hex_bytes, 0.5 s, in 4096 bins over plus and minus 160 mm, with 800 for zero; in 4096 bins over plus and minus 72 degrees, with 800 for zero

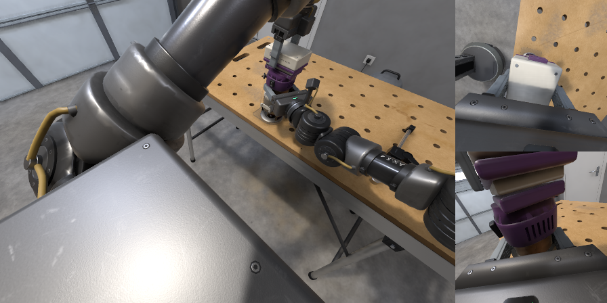R 165 366 539, -28 4 96, 96 0 28, 67. L 158 271 540, -6 100 7, 72 0 69, 72. Camera 493, 0 81 59, 100 0 0

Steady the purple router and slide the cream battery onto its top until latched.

8008007FF8008008007BF7FC8058328008008006DD
